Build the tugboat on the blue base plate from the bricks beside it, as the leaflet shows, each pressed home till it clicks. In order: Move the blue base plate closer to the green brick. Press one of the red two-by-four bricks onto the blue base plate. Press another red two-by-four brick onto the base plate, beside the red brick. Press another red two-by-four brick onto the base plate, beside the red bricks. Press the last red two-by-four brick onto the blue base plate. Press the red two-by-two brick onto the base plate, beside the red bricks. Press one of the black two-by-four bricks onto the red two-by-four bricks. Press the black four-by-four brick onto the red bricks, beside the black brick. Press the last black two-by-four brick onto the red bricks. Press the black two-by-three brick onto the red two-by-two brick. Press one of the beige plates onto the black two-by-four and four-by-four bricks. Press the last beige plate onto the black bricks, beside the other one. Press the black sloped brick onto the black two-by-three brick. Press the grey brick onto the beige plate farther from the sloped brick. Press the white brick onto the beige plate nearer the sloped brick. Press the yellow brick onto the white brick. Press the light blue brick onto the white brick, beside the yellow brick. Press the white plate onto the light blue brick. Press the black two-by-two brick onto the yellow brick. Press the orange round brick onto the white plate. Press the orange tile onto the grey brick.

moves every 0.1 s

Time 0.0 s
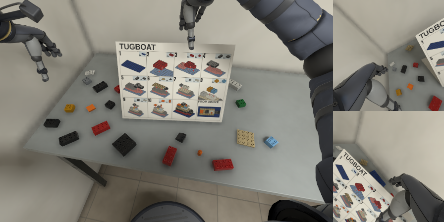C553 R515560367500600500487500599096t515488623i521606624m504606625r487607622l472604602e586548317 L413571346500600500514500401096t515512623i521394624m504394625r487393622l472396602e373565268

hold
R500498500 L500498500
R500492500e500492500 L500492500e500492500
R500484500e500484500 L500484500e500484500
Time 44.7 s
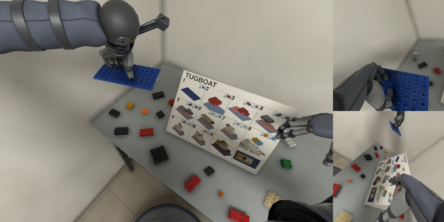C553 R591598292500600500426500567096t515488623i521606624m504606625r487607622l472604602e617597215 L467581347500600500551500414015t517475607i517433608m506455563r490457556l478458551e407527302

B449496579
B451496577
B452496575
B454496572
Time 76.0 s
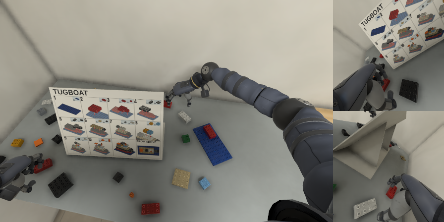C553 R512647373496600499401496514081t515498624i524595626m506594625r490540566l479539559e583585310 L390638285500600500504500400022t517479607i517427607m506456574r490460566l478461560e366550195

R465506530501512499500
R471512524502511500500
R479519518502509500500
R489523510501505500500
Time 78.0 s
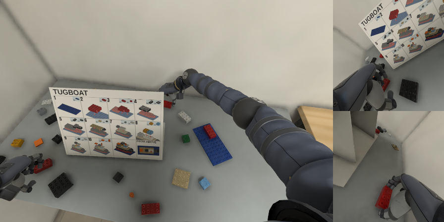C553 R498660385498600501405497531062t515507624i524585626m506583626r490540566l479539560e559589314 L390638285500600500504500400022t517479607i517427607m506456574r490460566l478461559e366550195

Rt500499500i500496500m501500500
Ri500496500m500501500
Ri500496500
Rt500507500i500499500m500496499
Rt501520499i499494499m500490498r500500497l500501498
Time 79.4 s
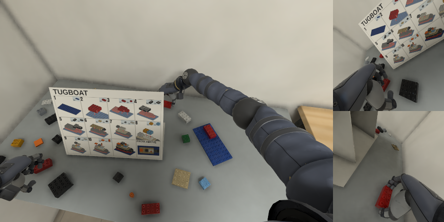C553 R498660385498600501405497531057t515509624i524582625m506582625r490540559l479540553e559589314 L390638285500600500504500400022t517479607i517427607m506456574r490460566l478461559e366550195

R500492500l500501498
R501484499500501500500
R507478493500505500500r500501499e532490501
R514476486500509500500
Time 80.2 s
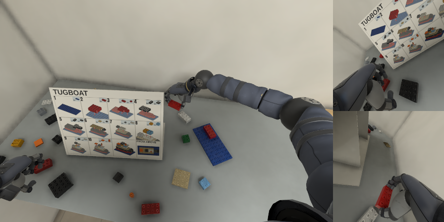C553 R511648371498600502416497555057t515509624i524582625m506582625r490542556l478542551e591583307 L390638285500600500504500400022t517479607i517427607m506456574r490460566l478461559e366550195

R529496465499518501500
R530498466499518500500
R531498467499518500500
R531498466499518501500
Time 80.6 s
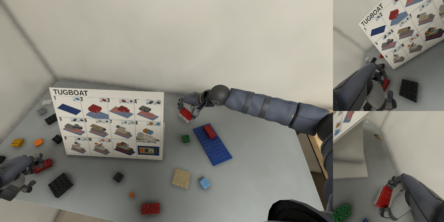C553 R525647356498600502434497575057t515509624i524582625m506582625r490542556l478542551e608583294 L390638285500600500504500400022t517479607i517427607m506456574r490460566l478461559e366550195

R531499466499517501500
R530501467499516500500
R526507472499514500500
R521512477499511500500
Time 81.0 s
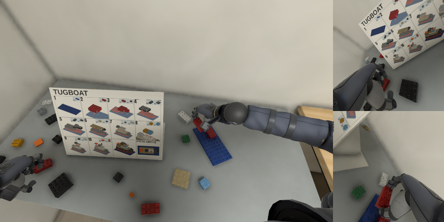C553 R538647342497600502455497589057t515509624i524582625m506582625r490542556l478542551e619581281 L390638285500600500504500400022t517479607i517427607m506456574r490460566l478461560e366550196

R513517485499508500500
R506520494499505500500
R502518498
R500513499e498503502
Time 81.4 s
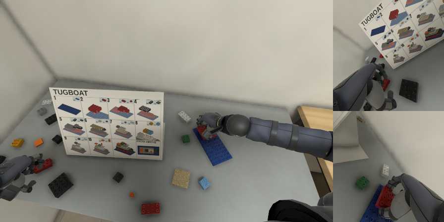C553 R542655338497600501462498593057t515509624i524582625m506582625r490542556l478542551e620584277 L390638285500600500504500400022t517479607i517427607m506456574r490460566l478461559e366550195

R500507500500500499500
hold
hold
R501500500
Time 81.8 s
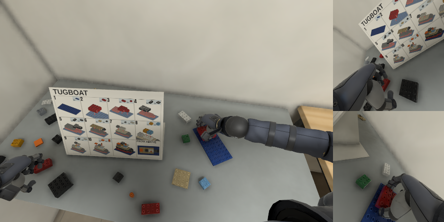C553 R542657338498600501462498593057t515509624i524582625m506582625r490542556l478542551e620584278 L390638285500600500504500400022t517479607i517427607m506456574r490460566l478461559e366550195

R502502500
R502503500
R501503500501500500500
R501502500
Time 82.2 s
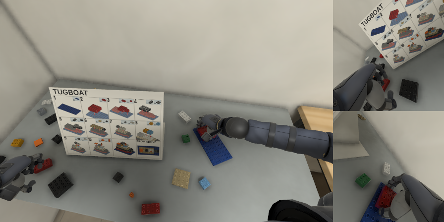C553 R543658338498600502462497593057t515509624i524582625m506582625r490542556l478542551e620584277 L390638285500600500504500400022t517479607i517427607m506456574r490460566l478461560e366550195

R502501501
R502501500
R502501498
R500501499
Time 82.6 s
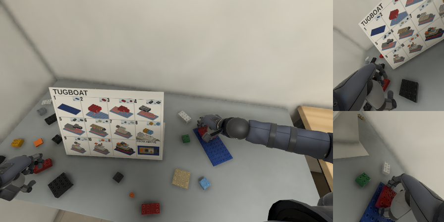C553 R543658338498600502462497593057t515509624i524582625m506582625r490542556l478542551e621584277 L390638285500600500504500400022t517479607i517427607m506456574r490460566l478461559e366550195

R499501501
R499500502
R499501503
R500501501
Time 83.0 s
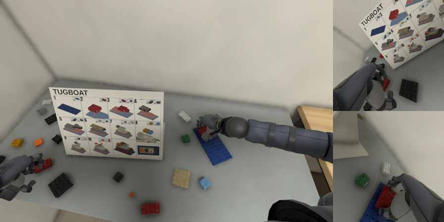C553 R543658338498600502462497593057t515509624i524582625m506582625r490542556l478542551e620584277 L390638285500600500504500400022t517479607i517427607m506456574r490460566l478461559e366550195

R501502499
R501504499
R501507499
R501510499
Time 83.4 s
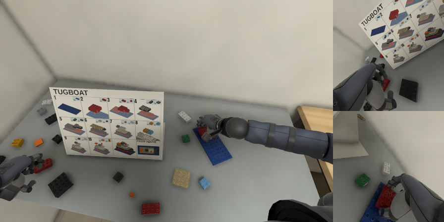C553 R543658339498600503462497593057t515509624i524582625m506581625r490542556l478542551e620584278 L390638285500600500504500400022t517479607i517427607m506456574r490460566l478461559e366550196

R501513499
R501515499
R501515499
hold
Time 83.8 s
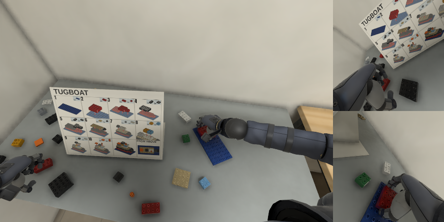C553 R543660339498600503462496593057t515508624i523581625m506581624r490542556l478542551e620585278 L390638285500600500504500400022t517479607i517427607m506456574r490460566l478461559e366550196

R502514498
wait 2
Lt500501501i499499502
Lt501505508i500492510m499499511
Lt503516516i501480517m499486535
Lt499525516i505472514m499463547
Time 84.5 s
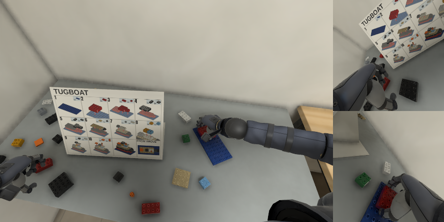C553 R543660339498600503462497593057t515508624i523581625m506581624r490542556l478542551e620585278 L390638285500600500504500400042t518489619i517412622m505452598r490460566l478461559e366550196

Lt498526509i506479507m501443538
Lt499519501m501449517
Lt498509498i503496499m501475502
Lm501489499
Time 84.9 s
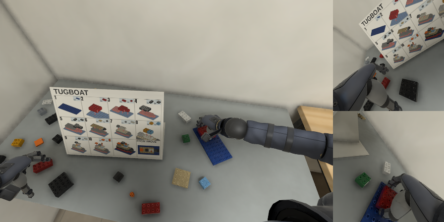C553 R543660339498600503462497593057t515508624i523581625m506581624r490542556l478542551e620585278 L390638285500600500504500400096t516511623i523396625m506398625r490460566l478461559e366550196

hold
Li501499500
R502513498t502527497i499489499m500488498r500501500 L500500503t500492502i501506501m500504500
R502506498t500510500i500496500m500495500 L495502506500497500500t500482502i500516501m500512500
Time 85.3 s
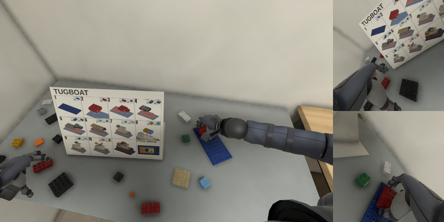C553 R543659339498600503462497593058t515508624i523581625m506581624r490542556l478542551e620585278 L390638285500600500504500400096t515508624i524398625m507396625r490460566l478461559e366550196

R502499498t500499500i500501500m500501500r500499500 L490505511500494500500m500512500
R501498499t500497500i500501500m500501500r500499500 L485507515500491500500t500488500i500511500m500512500
Rt500497500i500503500m500503500 L481507516501489500500t500490500i500512500m500512500
R500499500500500500500t500497500i500504500m500504500 L479508515501487501500t500494500i500511500m500512500
